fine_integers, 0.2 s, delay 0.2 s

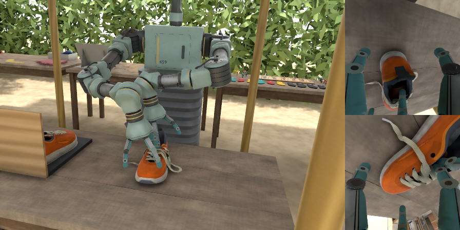R 561 -15 64, -1 29 -96, -20 94 28, 142, tips 0 -82 147, 67 40 148, -71 41 147. L 393 5 71, 0 29 -96, -54 81 24, 142, tips 0 82 146, 71 -41 146, -68 -39 149. Base. Camera 1448 172 535, -94 -11 -32, -13 99 5
56098,-1524,6442,-3162,30734,4533,14210,0,-8230,14695,6669,3989,14804,-7102,4121,14674,39324,468,7146,-8434,29066,4244,14210,0,8182,14624,7128,-4144,14630,-6777,-3925,14856,0,0,0

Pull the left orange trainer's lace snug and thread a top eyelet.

55937,-2009,7234,-3220,30950,3536,14210,0,-8284,14705,7454,4213,14498,-7083,4120,14683,39294,32,7725,-8513,29291,3350,14165,0,8177,14626,7120,-4148,14635,-7400,-4336,14548,-2,-1,-2
